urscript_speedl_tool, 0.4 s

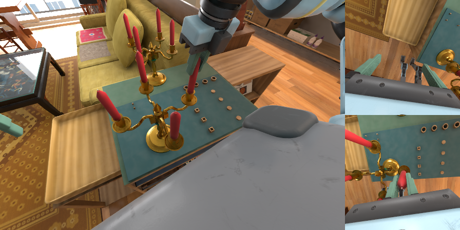R 60 204 307, -15 97 16, 84 4 54, 20. L -369 223 93, 0 100 0, 85 0 53, 110. Base. Head -32 54. Camera 529, 0 81 59, 100 0 0

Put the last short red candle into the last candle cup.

speedl(in_tool([-0.010, 0.001, 0.038, 0.00, 0.00, 0.00]), a=5) # right
rq_move(232) # right
speedl(in_tool([0.000, 0.000, 0.000, 0.00, 0.00, 0.00]), a=5) # left
rq_move(0) # left
set_base([0.000, 0.000, 0.000])
set_head([0.00, 0.00])
